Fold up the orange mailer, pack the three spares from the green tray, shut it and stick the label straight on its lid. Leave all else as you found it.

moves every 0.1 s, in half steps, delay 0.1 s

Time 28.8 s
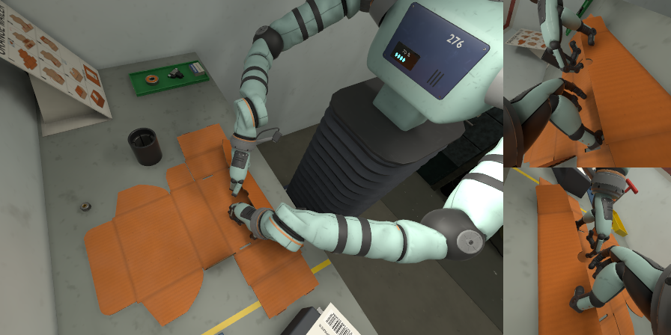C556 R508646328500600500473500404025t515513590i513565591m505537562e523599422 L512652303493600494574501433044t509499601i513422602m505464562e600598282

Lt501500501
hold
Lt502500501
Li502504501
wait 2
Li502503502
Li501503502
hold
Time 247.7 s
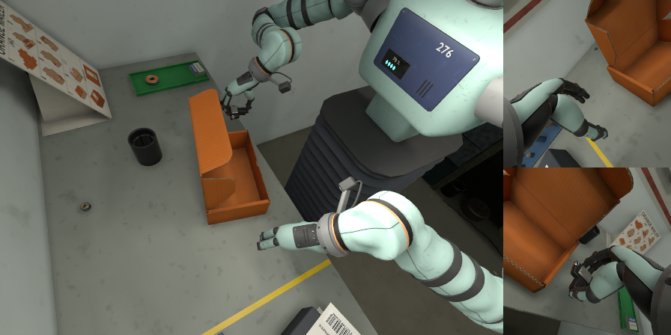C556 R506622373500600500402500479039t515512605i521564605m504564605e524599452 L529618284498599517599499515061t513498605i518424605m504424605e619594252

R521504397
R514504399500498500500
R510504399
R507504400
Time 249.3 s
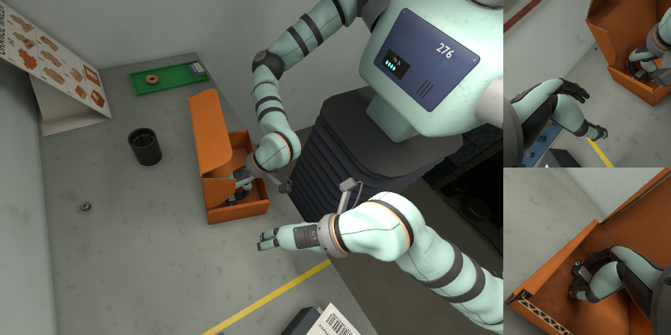C556 R506649321500600501403500475039t516512605i521564605m504564605e525604402 L530618283498598517599499515061t513498605i518424605m504424605e620594252

Rt503545481i496470489m500483494
R501498503
Rt502536489i494475492m500487496
R501498503t502514498i493490498m499495499
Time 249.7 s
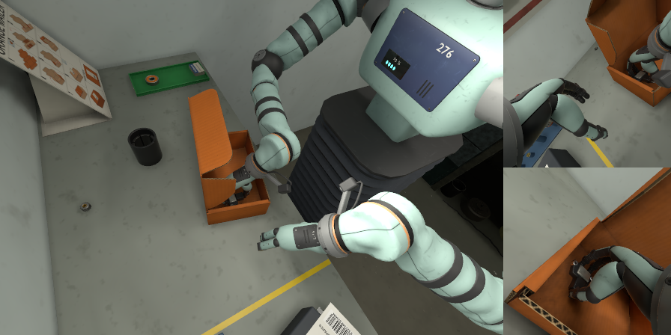C556 R506649321500600501403500475039t514511605i528561605m506564605e524603402 L530618283498598517599499515061t513498605i518424605m504424605e620594252

R501500503t503500500i496502500m499500500
Rt502500500i500503500m499501500
R501500503t501500500i500503500m500502500
Rt501500500i500503500m500503500
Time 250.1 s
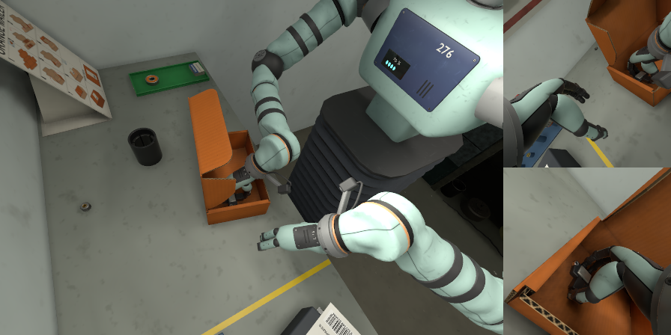C556 R506650321500600501403500475044t516509605i522565605m505565606e524604402 L530618283498598517599499515061t513498605i518424605m504424605e620594252

R501494503t500496499i499505500m500506500
R503466504t498492499i498510500m499510500
R506438505t497493500i497509500m499509500
R513424515t497497500i497504500m499504500
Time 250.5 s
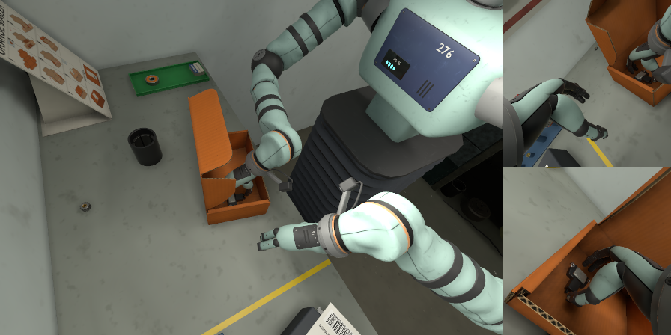C556 R506645322500600500403500475057t515504604i521573606m504573606e524603403 L530618283498598517599499515061t513498605i518424605m504424605e620594252

R519422526e490492513
R518430546t499501500
R517440568i499500500
R510456593
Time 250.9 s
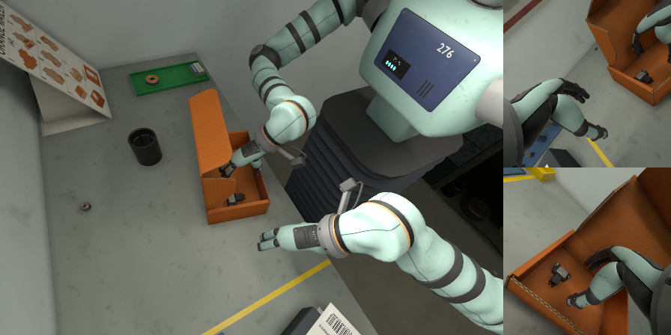C556 R510630329500600500403500475061t513502604i519575605m503576606e522603406 L530618283498598517599499515061t513498605i518424605m504424605e620594252

R500470613t500501500e494508594
R494478625
R491484628
R481488626
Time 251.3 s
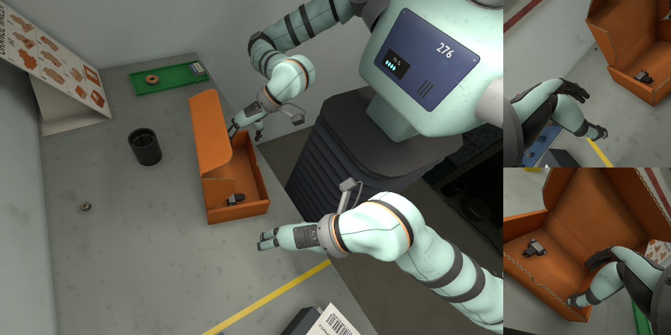C556 R510624350500600499403499475060t513503604i518576605m503576606e522605427 L530618284498598517599499515061t513498605i518424605m504424605e620594252

R467488619
R446492607
R427494594501500498500
R412496585
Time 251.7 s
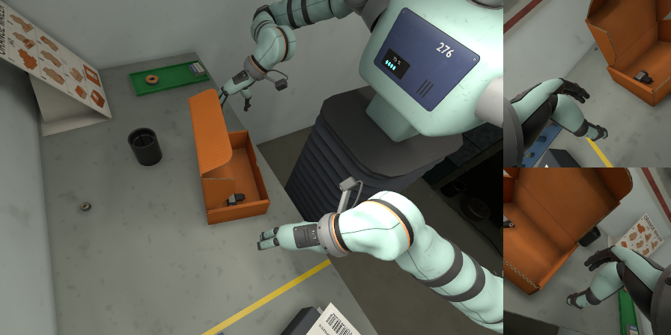C556 R500622378500600500403500475060t513503604i518576605m503576606e525598454 L530618284498598517599499515061t513498605i518424605m504424605e620594252

R399498579502498501500
R395496574
R393496574
R393498574499500502500
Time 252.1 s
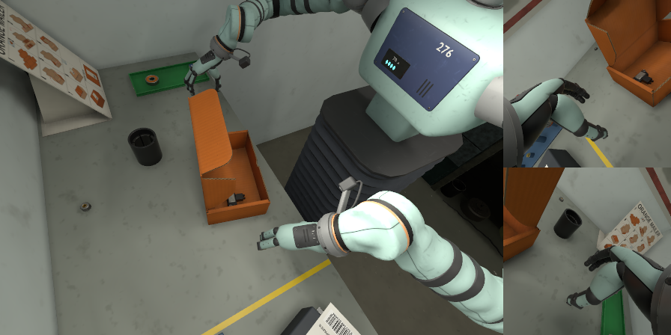C556 R480622393501600500403501474060t513503604i518576605m503576606e529589469 L529618284498598517599499515061t513498605i518424605m504424605e619594252

R393498574
R395498573
R397500573501498503500
R404504574
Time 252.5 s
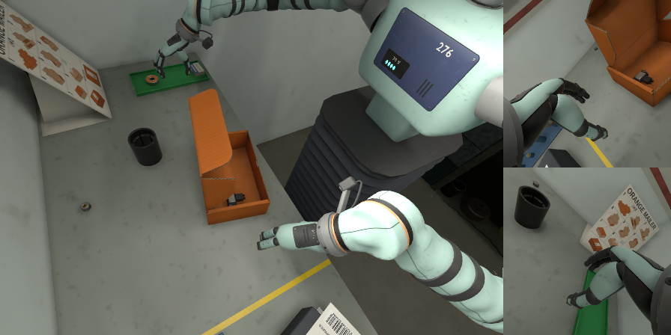C556 R453622412501600500404501473060t513503604i518576605m503576606e528584471 L529618284498599517599499515061t513498605i518424605m504424605e619594252

R413508574
R430516575
R445524576
R455528578
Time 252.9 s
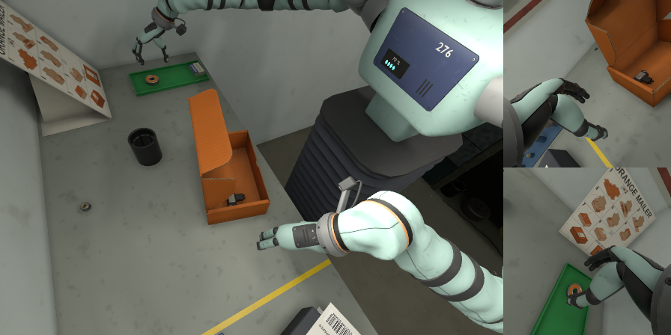C556 R434625429501600500404501472060t513503604i518576605m503576606e524583466 L529618284498599517599499515061t513498605i518424605m504424605e619594252

R464528572
R482520543
R497506512
L503498499
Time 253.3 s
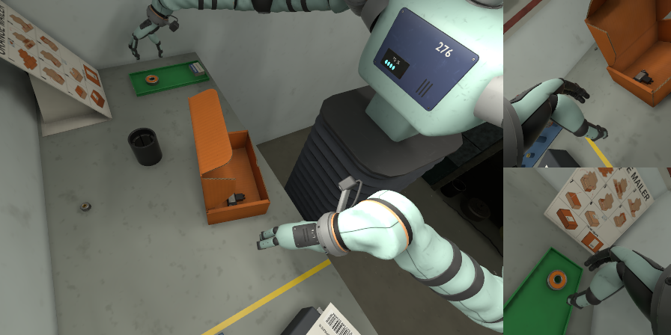C556 R427630441500600500404500472060t513503604i518576605m503576606e521584463 L529618284498599517599499515061t513498605i518424605m504424605e620594252

R504498497500500500500
hold
hold
R500528485500504500500t500499500i500501500m500501499
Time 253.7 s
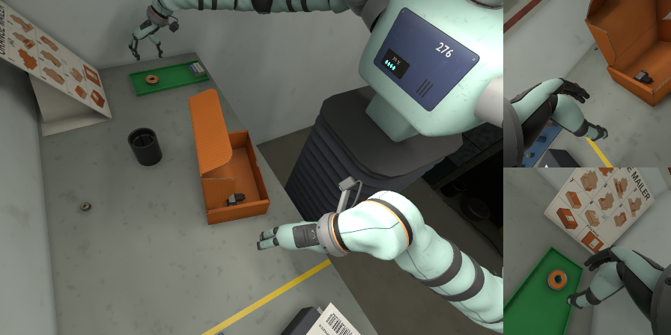C556 R427630441500600500404500473060t513503604i518576605m503576606e521584462 L529618284498599517599499515061t513498605i518424605m504424605e619594252

R498558471500510500500
R497564472500510500500m500501500
R499558479502506501500
R501548489502504501500
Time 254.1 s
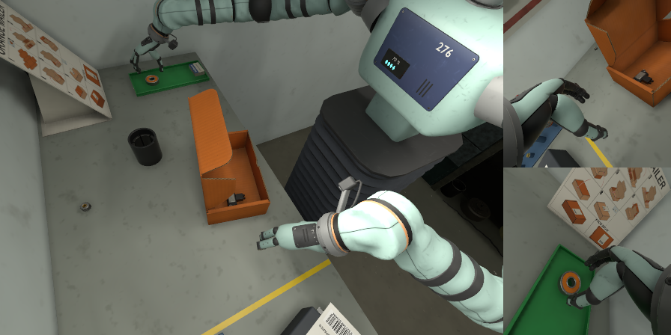C556 R426643436501600500402501478061t513502604i518576605m503577605e520588457 L529618284498599517599499515061t513498605i518424605m504424605e619594252

R504538497
R504522500
hold
hold
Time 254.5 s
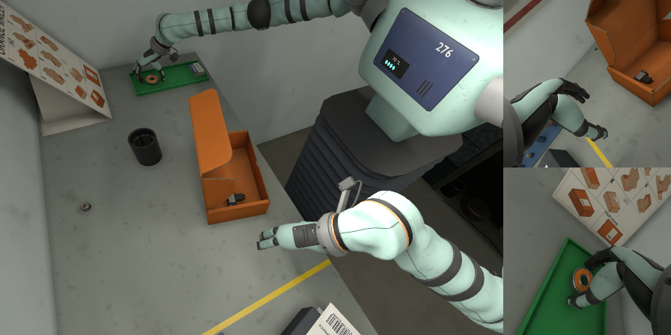C556 R426650435501600500402501479062t513502604i518576605m503577605e520591453 L529618284498599517599499515061t513498605i518424605m504424605e619594252

hold
R503496499
Rt500504500i500498500m500497500
Rt500506500i500496500m500495500
Ri500496500m500495500
Rt500505500i500496500m500495500
Rt500505500i500496500m500495500
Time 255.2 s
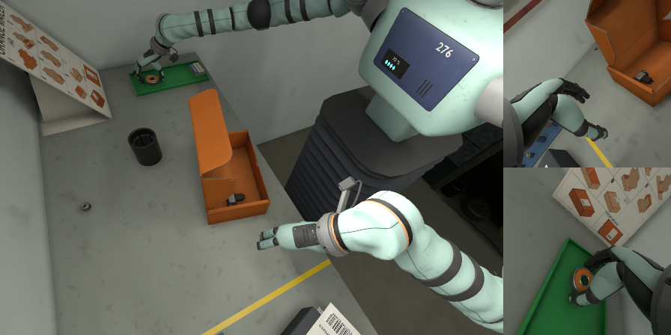C556 R426650435500600501402501479053t513507604i518573605m503572605e520592453 L529618284498599517599499515061t513498605i518424605m504424605e619594252

Rt500505500i500495500m500495500
Rt500504500i500495500m500495500
Rt500499500i500495500m500495500
Ri500495500m500500499
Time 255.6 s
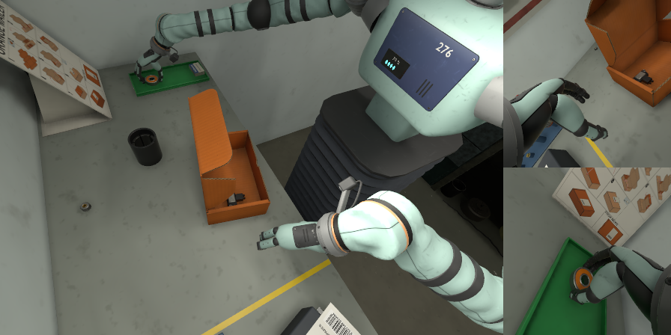C556 R426650435500600501402501479044t513511604i518568605m503567606e520592453 L529618284498599517599499515061t513498605i518424605m504424605e619594252

Ri500495500
Rt500501500i500499500m500499500
Rt501519497i500490498m500493499
Rt503535490i499479494m500487497
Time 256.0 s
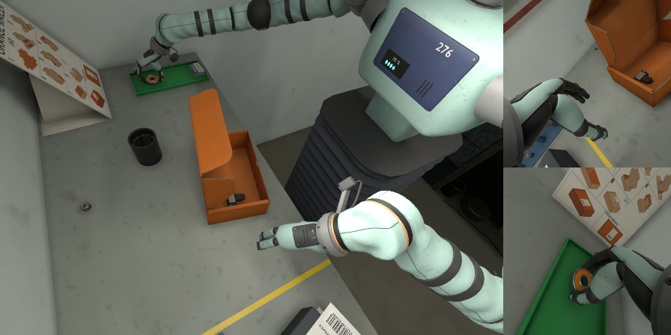C556 R426650435500600500402501479044t513509604i518564606m503567605e520591453 L529618284498599517599499515061t513498605i518424605m504424605e619594252

Rt504545483i499472490m500484495
R503492499t504543483i499472490
R503480499t504543482i499470489m501482494
R503464499t504543482
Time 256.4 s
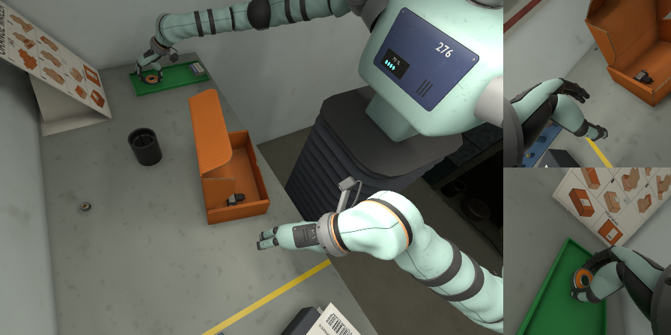C556 R426650435501600501402501479038t513513604i519563605m503565605e520591453 L529618284498599517599499515061t513498605i518424605m504424605e619594252

R504440500i497472489m501481494
R504426502
R503448499t506543481i493476491
R503480499i490480492m502479493
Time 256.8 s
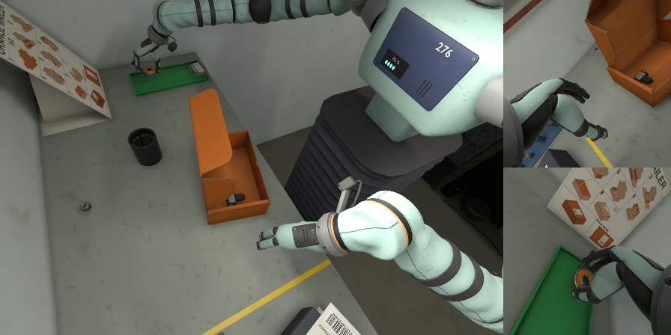C556 R426639435500600501402500479034t511514604i527555604m502566605e520588457 L529618284498599517599499515061t513498605i518424605m504424605e620594252

Rt509542482m503477492
hold
Rt503521489i498485494m501486497
Ri497482492
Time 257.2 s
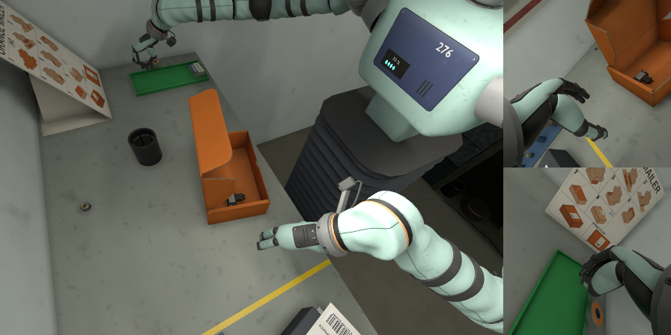C556 R426637435500600501402501479000t514543596i519546601m504547599e520587458 L529618284498599517599499515061t513498605i518424605m504424605e619594252

R518480486t499487508i499505504m499506506
R544450459499500502500t500489507i500503503m500503505
R542456462t500492506i500501502m500501504
R520480485t500500503i500497501m500497501
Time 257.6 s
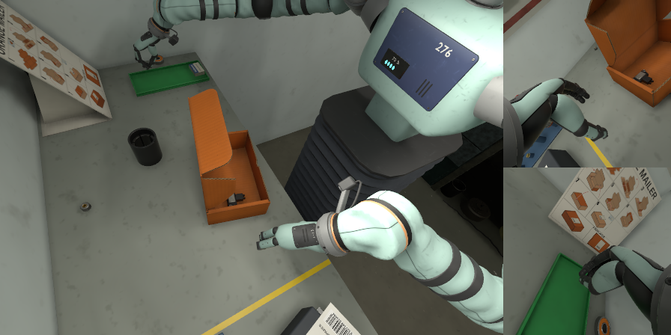C556 R430632431500600500402500479000t513536602i518548605m503548604e522587462 L529618284498599517599499515061t513498605i518424605m504424605e619594252

Rt500503501i500495500m500495500
Rt500504500i500494500
Rt501513495i499491497m500495498
R502496510504498502500t501507497i500497498m500501499
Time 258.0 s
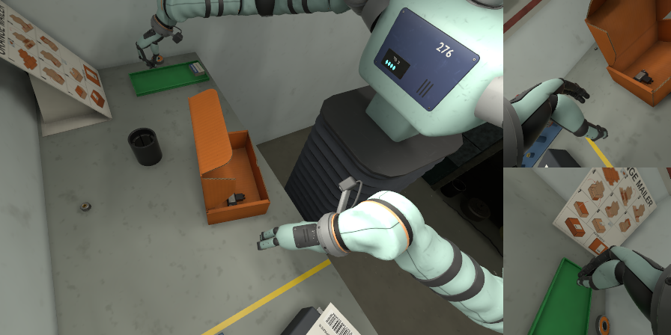C556 R432630429500600500402500479000t513535605i518545606m504543606e523586464 L529618284498598517599499515061t513498605i518424605m504424605e619594252

R500498524509494504500t500488501i500514501m500512501
R499500535513490506500t500468501i501526501m500529501
R498500537514488504500t500464500i500529500m500530500
R496500536514490504500t500474499i500523499
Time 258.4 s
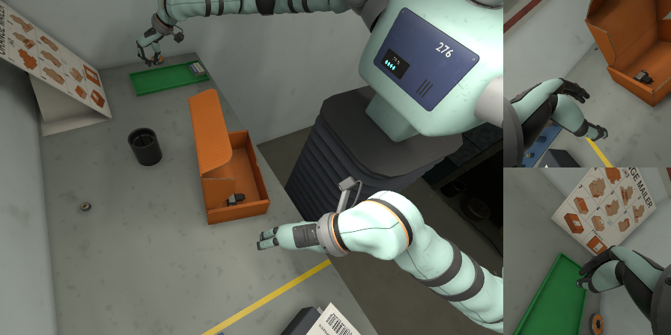C556 R432631434497600506403499475017t513526606i518556607m503555606e524586465 L529618284498599517599499515061t513498605i518424605m504424605e619594252

R497500534513490506500m500512499
R497500534513490506500
R499500535514490504500
R499500535514490504500
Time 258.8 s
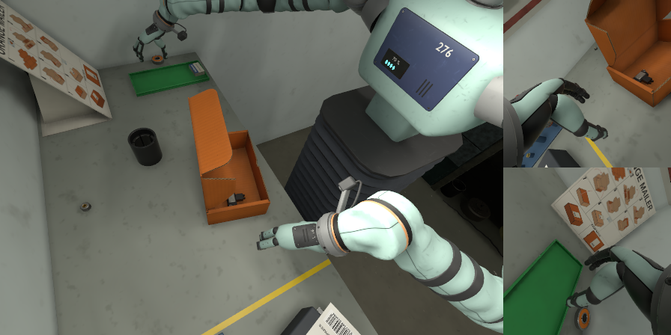C556 R430632442493599515406498467065t513500605i518578606m503578605e525585467 L529618284498599517599499515061t513498605i518424605m504424605e619594252

R498500537513490506500
R496502536513488506500
R497502534513488506500
R499500535514490507500
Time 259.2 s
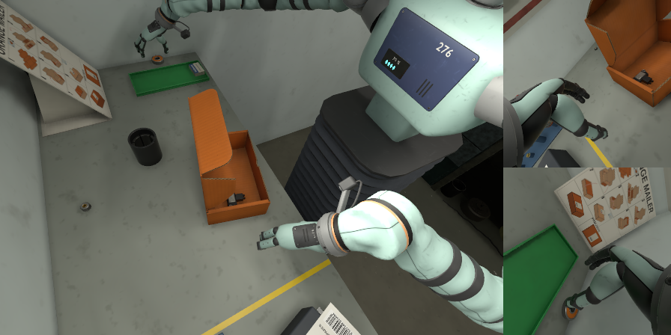C556 R429633451487596524409498459066t512500605i518579606m503579605e526584469 L529618284498599517599499515061t513498605i518424605m504424605e619594252

R498500537515490505500
R496500536514490504500
R497500534513490506500
R500500524509494504500
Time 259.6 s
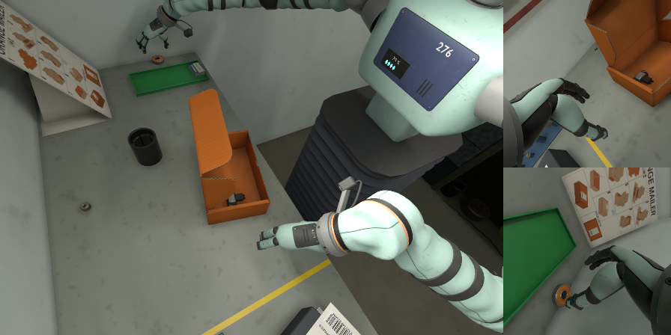C556 R428634459481593533413500451066t512500605i518579606m503579605e527583470 L529618284498599517599499515061t513498605i518424605m504424605e619594252

R501498512504498502500
R504496502
hold
hold
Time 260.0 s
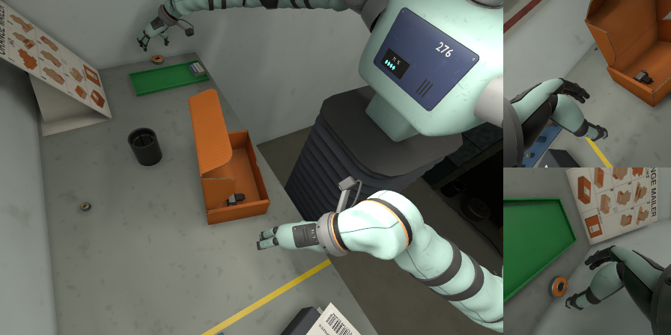C556 R427634463478591536414500449066t512500605i518579606m503579605e527583471 L529618284498599517599499515061t513498605i518424605m504424605e619594252

R502500501i500501500m500499500
R499518506t500503500i499500500
R498538514t501514501i499492501m500495500
R496544518502500501500t500501500i500499500m500499500
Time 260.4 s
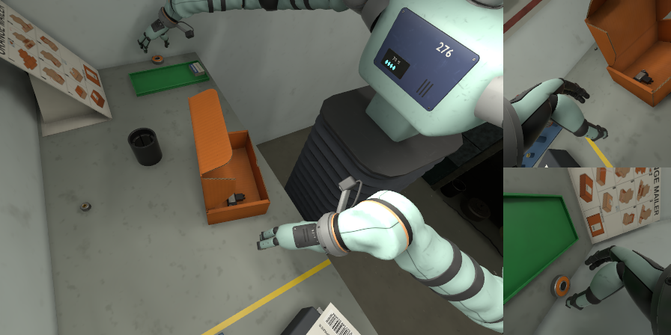C556 R427636463479591536414500449066t512500605i518579606m503578605e527584470 L529618284498599517599499515061t513498605i518424605m504424605e619594252

R495544515t500512500i500493500m500495500
R498536510t500494499i500502499m500502500
R499526506
R499522506
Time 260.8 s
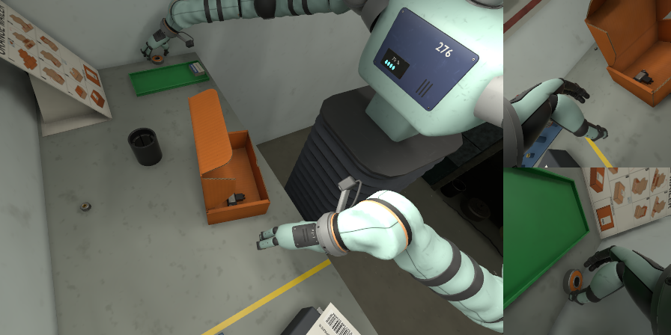C556 R426647467478591536414500449052t513509605i518573606m503574605e525588465 L529618284498599517599499515061t513498605i518424605m504424605e619594252

R500522504
R501510503
R503500499
hold
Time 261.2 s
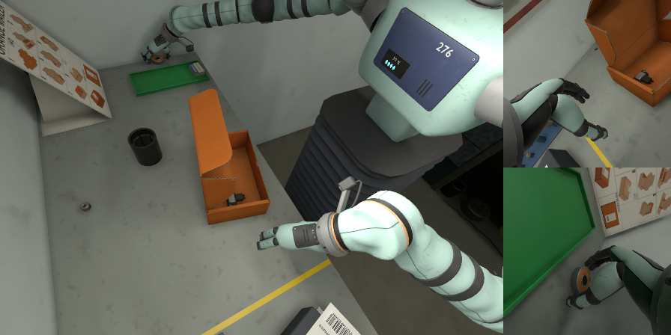C556 R425651468478591536414500449063t513501604i517577605m503577605e523590461 L529618284498599517599499515061t513498605i518424605m504424605e619594252

hold
R503498499500498500500t500506500i501495500m500495500
hold
Rt500506500m500495500
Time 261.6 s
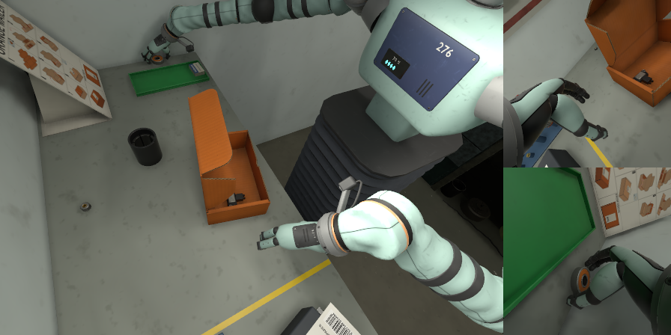C556 R425651468478591536415500448059t513504604i517576605m503575605e523590461 L529618284498599517599499515061t513498605i518424605m504424605e619594252

Rt500505500i500494500m500495500
Rt500505500m500495500
Rt500505500i500494500m500495500
Rt500504500i501495500m500495500
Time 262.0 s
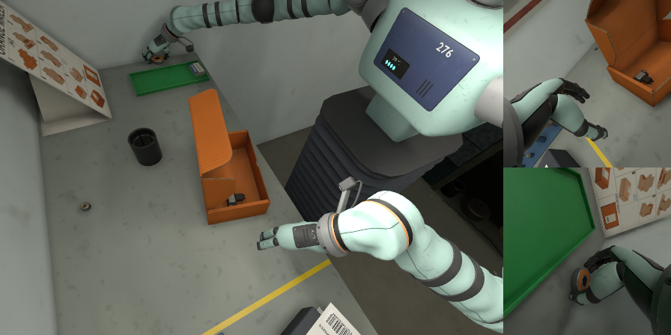C556 R425651468478591536415500448047t513510604i517571605m503569605e523590460 L529618284498598517599499515061t513498605i518424605m504424605e619594252

Rt500504500i501495500m500495500
Rt500499500i501495500m500500499
R504498502i500495500
Ri500495500
Ri500495500
Ri500495500m500500501
Rt500505500i500498500m500499501
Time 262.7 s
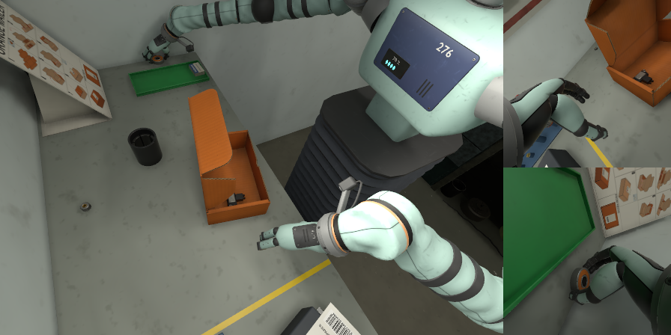C556 R425651468478591536415500448044t513510604i517566605m503568605e523590460 L529618284498598517599499515061t513498605i518424605m504424605e619594252

Rt500514499i500493499m500496500
Rt501522496i500488498m500494498
Rt501522495i500486497m500493498
Rt501522495i500484497m500491498
R504494500
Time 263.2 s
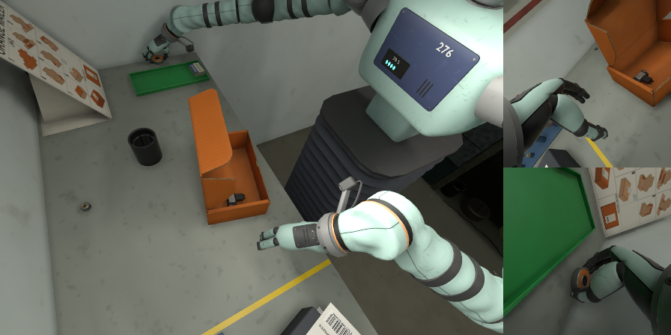C556 R425651468478591536415500448040t513514604i517566605m503567605e523590460 L529618284498599517599499515061t513498605i518424605m504424605e619594252

R505486498i500483497
R505478494t501518497i500486498m500493499
R506474492t501515497i500489498m500494499
R510468489
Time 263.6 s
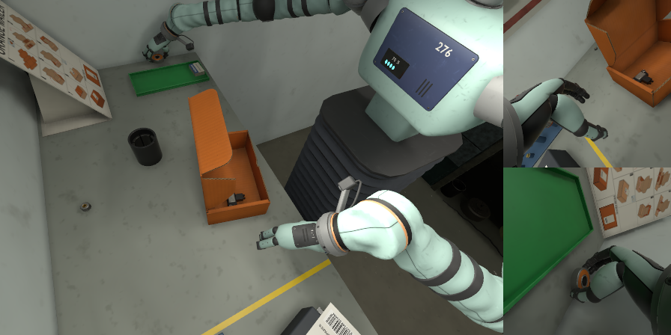C556 R425649467478591536415500448040t513513605i518565605m503566605e524589463 L529618284498599517599499515061t513498605i518424605m504424605e619594252

R512462484t501518497i499487498
R513458482t501521496i499486497m501493498
R514460480t501523495i499485497m501492498
R509466485
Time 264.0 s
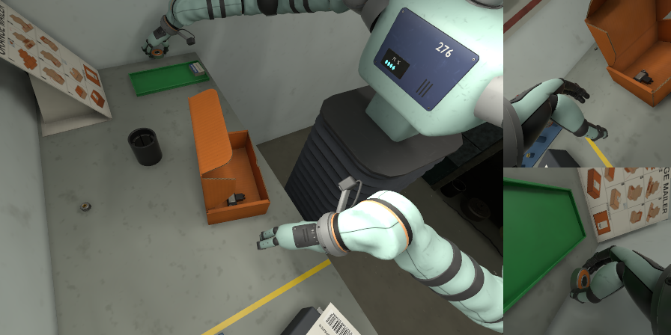C556 R427643464478590537415500448040t513513604i518564605m503566605e527587468 L529618284498599517599499515061t513498605i518424605m504424605e619594252

R505482494
hold
hold
R529468471496506494500
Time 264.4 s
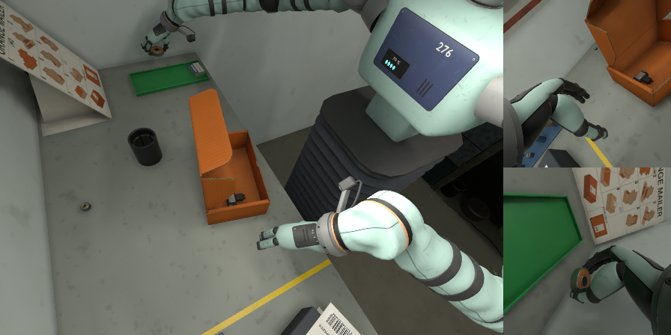C556 R428639463478591536415500448040t513513604i517564605m504566605e528586470 L529618284498599517599499515061t513498605i518424605m504424605e619594252

R555440444493512488500
R567438432491512487500
R572448426488510488500
R575462420487508490500
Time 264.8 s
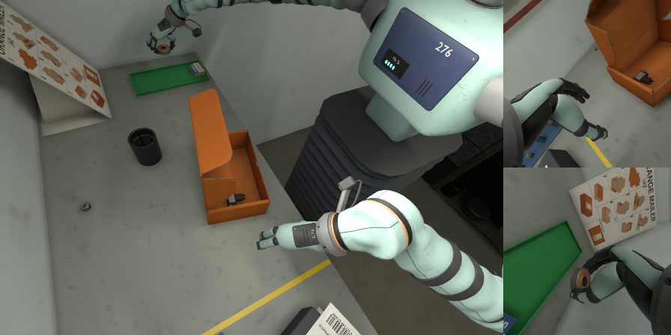C556 R437630453486593533411503454040t513513604i517564605m504566605e532581476 L529618284498599517599499515061t513498605i518424605m504424605e620594252

R579474416489504490500
R583482411488502492500
R587488408487502494500
R588490406486502496500
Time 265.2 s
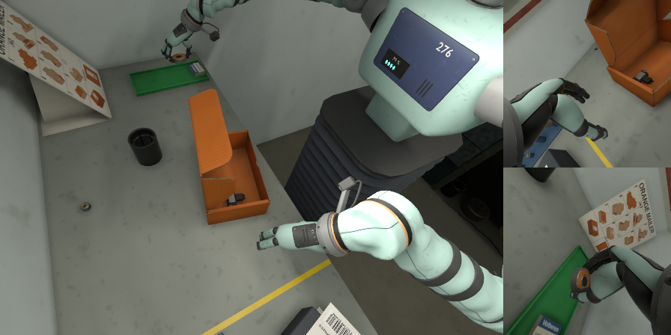C556 R457624431493597525410505457040t513513604i517564605m504566605e535578481 L529618284498599517599499515061t513498605i518424605m504424605e619594252

R588492406488502497500
R588494406486500496500
R586492406487500494500
R588492406489502495500
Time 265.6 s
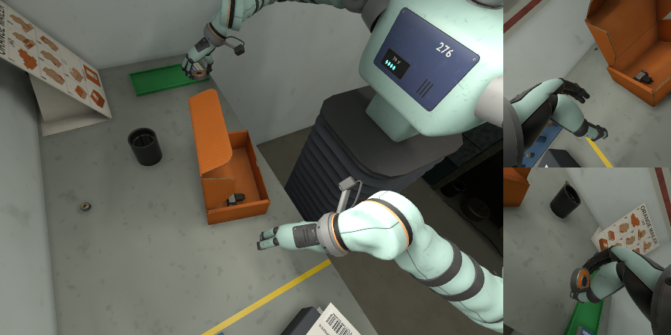C556 R476623411495599516409503458040t513513604i517564605m504566605e535580480 L529618284498599517599499515061t513498605i518424605m504424605e619594252

R588492406488500497500t503523495
R586492406486500496500
R584492405488500497500
R575494405490500498500
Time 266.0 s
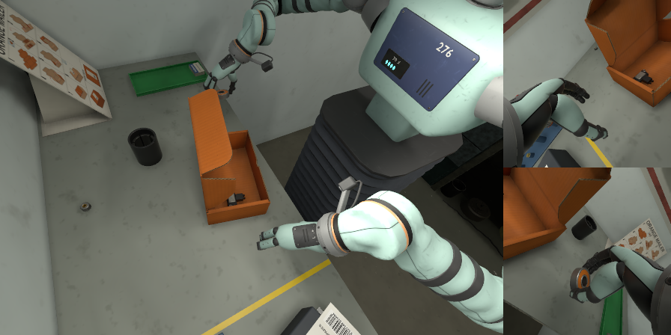C556 R492623393498600508409501458040t514513604i517564605m504566605e531588471 L529618284498599517599499515061t513498605i518424605m504424605e619594252

R565496404
R547498403
R530500402503500499500
R516504399506500501500e480528378
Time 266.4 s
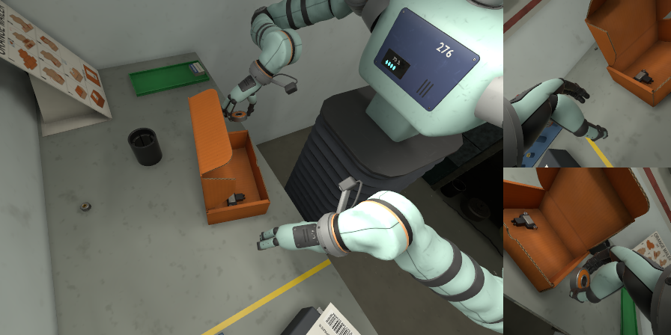C556 R507623368499600504409501459040t514513605i517564605m504566605e523598451 L529618284498599517599499515061t513498605i518424605m504424605e619594252

R506506401508500502500e487520381
R501512408510500502500e491506392
R497518417512500503500
R491528434512500503500
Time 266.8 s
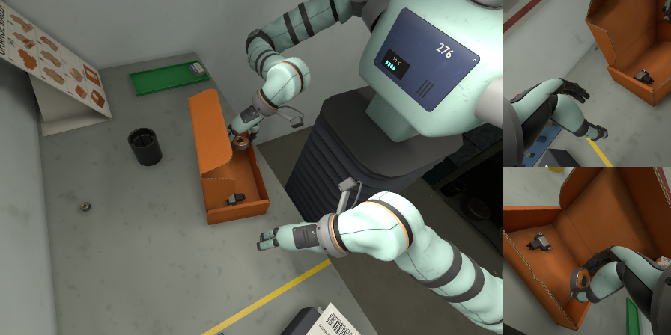C556 R508625349498599511409502459040t514513605i517564605m504566605e520602425 L529618284498599517599499515061t513498605i518424605m504424605e619594252

R488540450512500503500
R484548468511498505500
R482552481511498505500t500523495m500493499
R485552491510500502500
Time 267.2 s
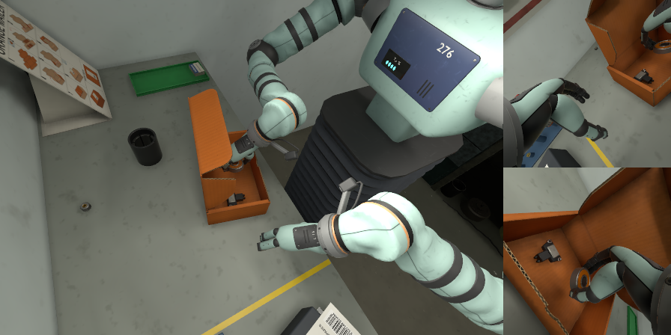C556 R505635336494597522409504459040t514513605i517564605m504566605e521602411 L529618283498598517599499515061t513498605i518424605m504424605e619594252

R488550497505500503500
R496546500502500501500
R498540504
R498522504
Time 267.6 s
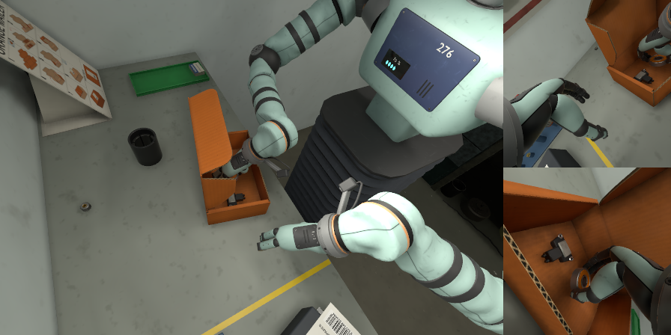C556 R503647335493596527409505460040t513513604i517564605m504566606e523603408 L529618283498598517599499515061t513498605i518424605m504424605e620594252

hold
hold
hold
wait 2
R500498504e494494499
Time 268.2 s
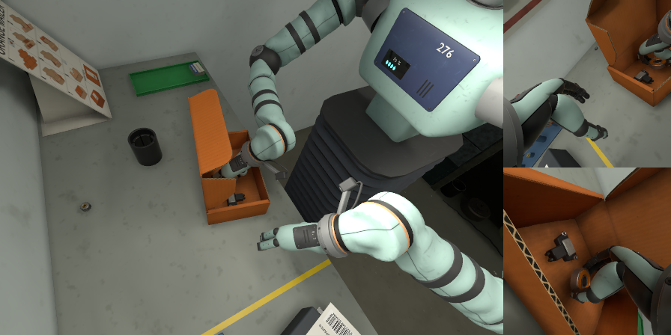C556 R502649335493596527409505460040t513513604i517564605m504566606e523604408 L529618284498598517599499515061t513498605i518424605m504424605e620594252

hold
R500496504
hold
hold
